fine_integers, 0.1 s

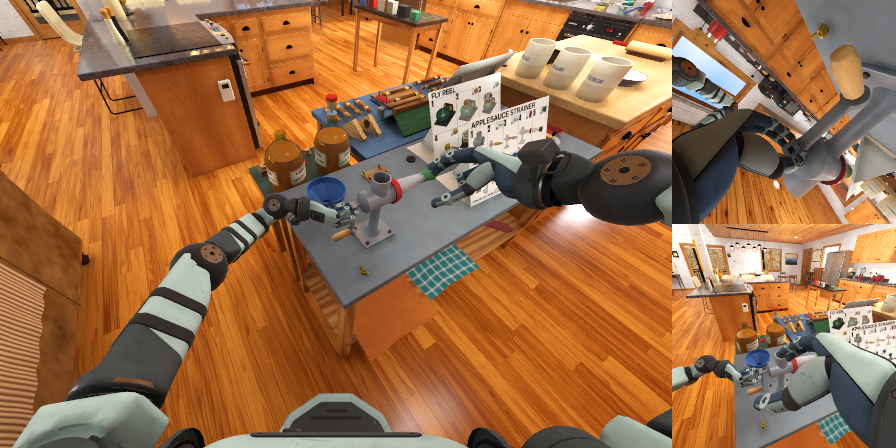R 436 -162 413, 17 72 -67, 98 -20 4, 64, tips 13 1 104, 20 77 105, 5 78 105, -8 33 55. L 609 -41 170, 58 -81 -12, 82 58 0, 19, tips 13 -23 104, 20 -54 106, 5 -54 105, -8 -37 46. Base. Head 0 50. Camera 132 -1 677, 64 0 -77, 0 -100 0
43565,-16240,41340,-19155,-16013,-8912,6435,1276,57,10424,2010,7749,10546,533,7755,10503,-844,3346,5497,60852,-4144,17017,8021,15457,-7050,1874,1299,-2257,10438,2041,-5369,10554,500,-5414,10538,-837,-3660,4636,0,0,0,1,8717

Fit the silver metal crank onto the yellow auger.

43530,-16232,41353,-19154,-16014,-8913,6468,1287,70,10402,2002,7781,10547,577,7734,10499,-843,3351,5466,60846,-4220,17016,8024,15461,-7052,387,1561,-4548,9643,1810,-4241,10113,456,-4495,10187,-835,-3663,4629,4,-6,-1,10,8718
